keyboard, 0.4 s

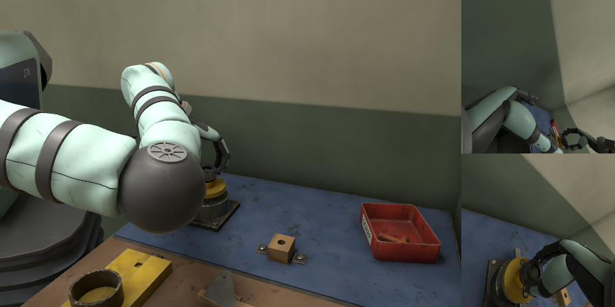R -57 291 647, 0 100 0, 94 0 34, 35, tips 11 15 104, 20 63 106, 5 63 105. L -297 290 847, 68 -31 -67, -73 -24 -63, 81, tips 13 10 103, 18 -89 104, 3 -90 105. Camera 394, -1 37 93, 100 3 0

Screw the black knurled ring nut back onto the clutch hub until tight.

R> f1 s1 q18 z5 thumb -3 -13 2 index 1 9 1 middle 0 10 2
